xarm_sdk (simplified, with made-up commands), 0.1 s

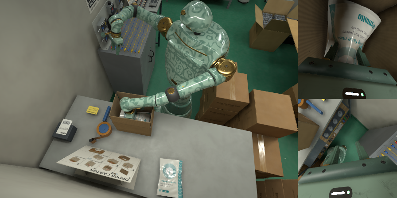R 377 -403 355, 26 0 -96, 0 -100 0, 50. L 529 11 103, -11 12 -99, 75 67 -1, 56. Base. Camera 696 420 1148, -29 -39 -87, -79 62 -2
right.set_servo_cartesian([377.4, -403.1, 354.8, 180.0, -15.3, -0.1])
right.set_gripper_position(386)
left.set_servo_cartesian([528.7, 10.6, 103.3, -179.6, -9.2, 131.6])
left.set_gripper_position(429)
base.move(0.0, 0.0, 0.0)

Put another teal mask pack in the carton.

right.set_servo_cartesian([377.4, -403.0, 354.8, 180.0, -15.3, -0.1])
left.set_servo_cartesian([529.1, 10.4, 105.9, -179.6, -9.3, 131.6])
left.set_gripper_position(738)
